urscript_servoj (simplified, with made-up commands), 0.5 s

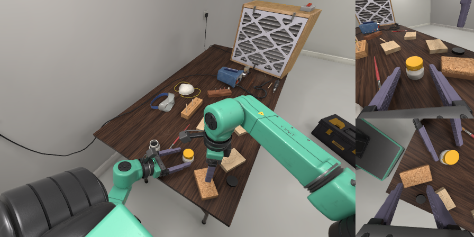R joints 78 -10 -82 60 -105 93 -51, 384 149 122, 0 0 -100, 87 49 0, 54. L joints -29 -3 31 100 -87 52 -97, 410 273 37, 89 -35 -31, -36 -93 0, 65. Torso joints 633. Camera 116 54 605, 55 46 -70, 64 -77 0
right: servoj([1.3645, -0.1718, -1.4280, 1.0442, -1.8344, 1.6220, -0.8923])
right: rq_move(82)
left: servoj([-0.5125, -0.0488, 0.5485, 1.7448, -1.5115, 0.9006, -1.6964])
left: rq_move(47)
set_torso([0.633])

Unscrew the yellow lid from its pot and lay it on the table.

right: servoj([1.3475, -0.1662, -1.4040, 1.0620, -1.8657, 1.6339, -0.1063])
left: servoj([-0.4170, -0.0434, 0.4978, 1.6329, -1.5404, 0.8493, -1.7317])
